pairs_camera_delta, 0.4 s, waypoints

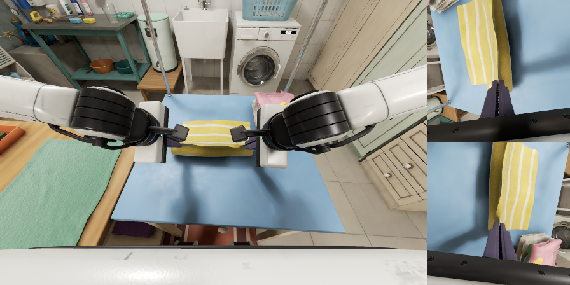R 111 9 444, -8 15 99, 7 -99 15, 3. L -115 1 450, 13 15 98, -1 99 -15, 3. Base. Head 0 52. Camera 1228, 0 -61 -79

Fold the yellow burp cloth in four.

R: position x=-1 y=+32 z=+6 rotation rx=-0.3 ry=-0.2 rz=+0.0 grip=-3 | L: position x=-1 y=+31 z=+7 rotation rx=-0.3 ry=+0.0 rz=-0.1 grip=-3 | base forward=+0 left=+0 turn_left=+0.0
